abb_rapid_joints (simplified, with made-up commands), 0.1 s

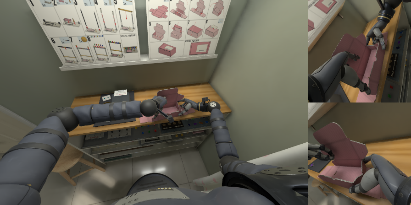R joints 12 21 10 82 79 -72 -4, 541 -238 850, -8 85 -53, 99 10 1, 90, tips 18 -5 124, 23 104 125, 6 96 126, -10 43 56, -22 42 51. L joints 69 13 -91 104 25 -67 56, 504 -108 916, 25 0 -97, -73 66 -18, 96, tips 15 13 123, 24 -104 125, 6 -106 125, -10 -40 66, -22 -39 60. Torso joints 712. Base. Head -9 49. Camera 126 -12 1421, 65 -10 -75, -15 -99 0
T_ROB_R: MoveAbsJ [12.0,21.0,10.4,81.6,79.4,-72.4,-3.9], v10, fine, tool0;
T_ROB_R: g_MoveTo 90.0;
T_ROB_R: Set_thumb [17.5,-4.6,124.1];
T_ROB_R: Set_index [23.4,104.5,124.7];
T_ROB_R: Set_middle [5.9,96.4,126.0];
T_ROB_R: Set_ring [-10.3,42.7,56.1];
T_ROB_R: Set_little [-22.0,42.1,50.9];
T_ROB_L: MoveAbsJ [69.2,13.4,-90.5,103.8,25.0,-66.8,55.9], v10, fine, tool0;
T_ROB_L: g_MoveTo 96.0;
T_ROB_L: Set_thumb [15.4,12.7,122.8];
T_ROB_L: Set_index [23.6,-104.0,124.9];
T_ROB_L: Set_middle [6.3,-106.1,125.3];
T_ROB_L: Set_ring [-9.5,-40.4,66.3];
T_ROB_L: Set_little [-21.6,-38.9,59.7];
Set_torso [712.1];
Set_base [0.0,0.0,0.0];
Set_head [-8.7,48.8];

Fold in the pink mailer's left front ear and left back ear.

T_ROB_R: MoveAbsJ [12.2,21.1,10.0,80.9,79.2,-72.6,-3.8], v30, fine, tool0;
T_ROB_R: g_MoveTo 75.2;
T_ROB_R: Set_thumb [17.1,29.4,124.1];
T_ROB_R: Set_index [22.9,90.1,128.7];
T_ROB_R: Set_middle [4.7,83.7,125.8];
T_ROB_R: Set_ring [-10.7,42.2,55.9];
T_ROB_R: Set_little [-21.6,42.1,50.8];
T_ROB_L: MoveAbsJ [68.1,11.7,-88.9,102.5,21.0,-70.3,60.7], v80, fine, tool0;
T_ROB_L: Set_thumb [15.3,12.7,123.2];
T_ROB_L: Set_index [23.7,-106.1,124.5];
T_ROB_L: Set_middle [6.5,-106.5,125.9];
T_ROB_L: Set_little [-21.0,-38.9,59.7];
Set_head [-8.6,48.7];
